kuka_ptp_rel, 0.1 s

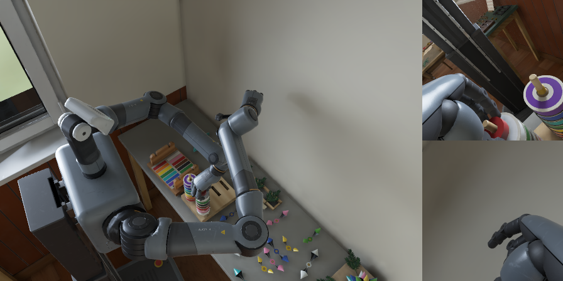R joints 77 49 -63 109 49 -45 46, 630 77 518, 33 30 -90, 65 62 44, 48, tips 17 2 124, 27 90 125, 6 44 75, -13 40 66. L joints 61 35 -71 101 104 -95 -104, 394 23 200, 0 -1 -100, 100 0 0, 24, tips 16 -26 123, 25 -67 125, 6 -66 124, -14 -60 121. Torso joints 795. Camera 68 -662 1479, 29 55 -78, 88 -48 -1

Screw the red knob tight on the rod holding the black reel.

R: PTP_REL {A1 -0.03, A2 0.05, A3 0.01, A4 0.00, A5 0.04, A6 0.05, A7 -0.04}
R: GRIP(47.9)
L: PTP_REL {A1 0.23, A2 -0.48, A3 -0.19, A4 -0.42, A5 0.01, A6 -0.61, A7 -0.62}
L: GRIP(9.4)
